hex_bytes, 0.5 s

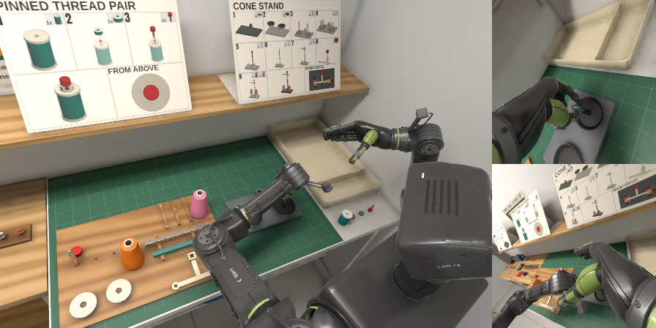R 328 499 609, -82 42 -38, -42 0 91, 96, tips 15 -12 123, 21 106 124, 4 106 125, -13 107 122, -28 104 102. L 258 788 664, -1 100 0, -22 0 -98, 4, tips 6 -33 125, 25 -59 126, 7 -45 69, -10 -42 61, -22 -41 56. Base. Camera 1681, 10 70 71, 99 -14 0

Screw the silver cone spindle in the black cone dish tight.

800800800800800800000800800800800800800800800800800800800800800800800800800800800800FFF85A7527DA7DA8B17DA800800800800800800800800800800800800
